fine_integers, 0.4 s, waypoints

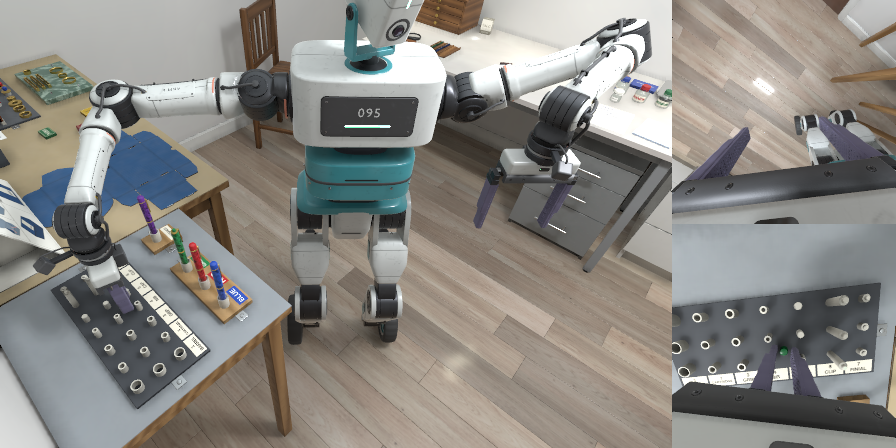R 370 -548 31, 0 0 -100, -87 -50 0, 25. L 327 295 242, 0 0 -100, 0 -100 0, 128. Base. Camera 919 -120 831, -70 6 -71, 4 100 4
37005,-54778,3105,-27180,15676,14,2459,32750,29471,24163,-31416,-27,-9,12800,0,0,0

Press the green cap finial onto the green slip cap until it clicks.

37027,-54764,2279,-27176,15662,3,2459,32743,29479,24163,-31417,-28,-11,12800,-24,-7,1
